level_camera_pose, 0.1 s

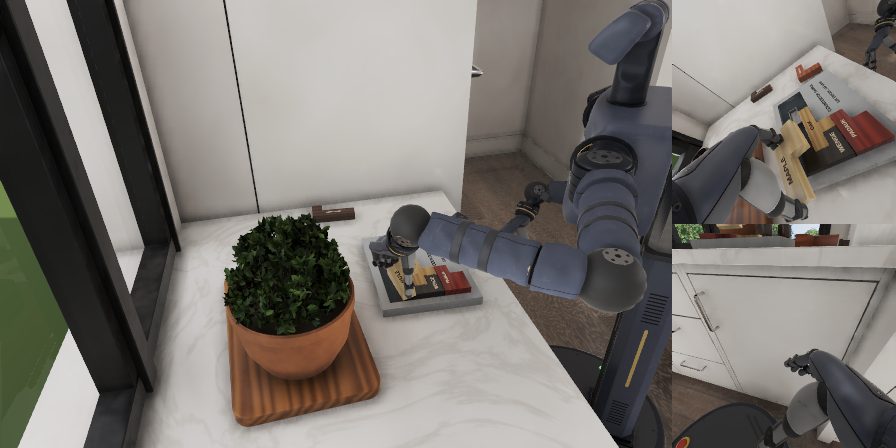R 481 938 1238, 8 81 -59, -99 1 -12, 96, tips 15 -12 123, 21 106 124, 4 106 125, -13 107 122, -28 104 102. L 92 670 844, 2 100 0, 26 0 -97, 84, tips 16 3 125, 24 -96 125, 6 -96 125, -10 -43 56, -22 -42 51. Base. Camera 1649, -3 53 85, 100 6 0
R620734560508581441401501488096t500500500i500500500m500500500r500500500l500500500 L523668461502600500526500403084t500500500i500500500m500500500r500500500l500500500 B500500500

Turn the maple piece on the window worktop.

R620734559508581442401501488096 L527667445501600500541500409068t499475501i499512501m501512500
